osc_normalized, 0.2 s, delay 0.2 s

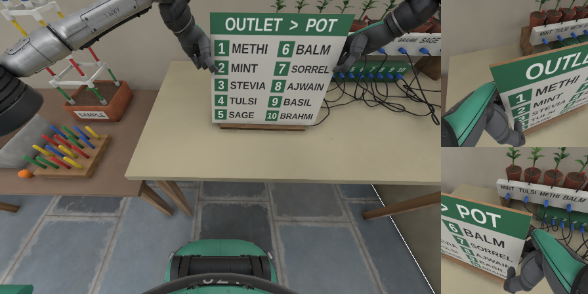R 613 -315 169, -29 53 -80, 93 -3 -36, 29, tips 16 16 107, 16 76 108, 6 44 73, -10 41 64, -22 40 57. L 622 8 161, -35 -50 -79, -92 4 39, 31, tips 15 -15 108, 16 -76 107, 6 -45 72, -10 -41 63, -22 -40 57. Base. Head 0 43. Camera 171 0 410, 57 0 -82, 0 -100 0

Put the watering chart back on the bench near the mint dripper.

[0.000, 0.000, 0.000, 0.000, 0.000, 0.000, 0.42, 0.000, 0.000, 0.000, 0.000, 0.000, 0.000, 0.000, 0.000, 0.000, 0.000, 0.000, 0.000, 0.000, 0.000, 0.000, -0.002, 0.006, -0.005, 0.000, 0.000, 0.000, 0.42, 0.000, 0.000, 0.000, 0.000, 0.000, 0.000, 0.000, 0.000, 0.000, 0.000, 0.000, 0.000, 0.000, 0.000, 0.000, 0.000, 0.000, 0.000, 0.000, 0.000]
